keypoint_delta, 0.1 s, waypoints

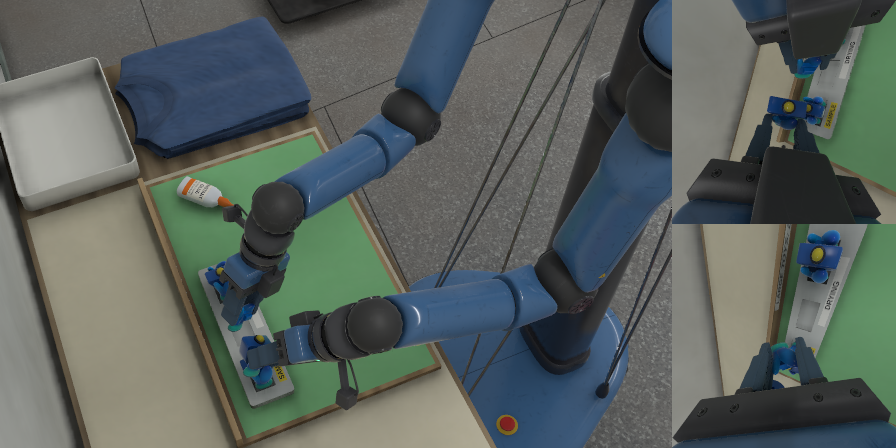R -160 1272 725, -31 92 -22, 65 38 66, 33. L -113 1251 631, -71 69 13, 68 62 40, 33. Base. Camera 1403, -1 82 57, 100 1 0

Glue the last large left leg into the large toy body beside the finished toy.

R493497496519510518480486470 L496500505478479489522519516 B500500500
